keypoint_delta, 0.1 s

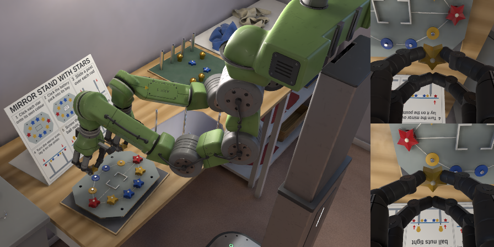R -143 1041 1134, -9 99 5, -50 0 -86, 15, tips 19 -15 145, 18 17 146, -18 5 141, -18 -5 142. L -221 1024 999, -9 100 5, -50 0 -87, 15, tips 19 16 146, 18 -15 146, -18 -4 142, -18 6 142. Base. Camera 1172, 5 64 77, 100 -8 0

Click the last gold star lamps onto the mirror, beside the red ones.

R500500500492500488507500513t500528484i500458473m500472482r500527481 L500530500506500515491500490t499469483i499541473m500528481r500471481 B500500500
